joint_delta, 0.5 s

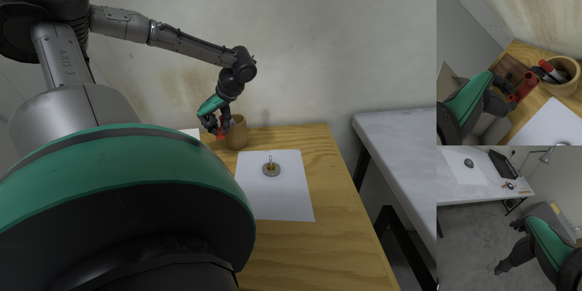R joints 52 121 -19 133 105 -58 33, 409 -331 265, 0 0 -100, 100 0 0, 96, tips 15 -12 123, 21 106 124, 4 106 125, -13 107 122, -28 104 102. L joints 27 131 -40 116 93 -84 137, 276 585 136, -1 0 -100, 65 -76 -1, 13, tips 14 -30 124, 25 -58 126, 6 -58 125, -10 -42 56, -22 -41 51. Torso joints 173. Base. Head 67 32. Camera 130 83 461, 20 78 -59, 90 -39 -20

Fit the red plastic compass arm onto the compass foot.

L419425631577354543437487t503477492i497512495m499511495r499500500l501501501 B500500500
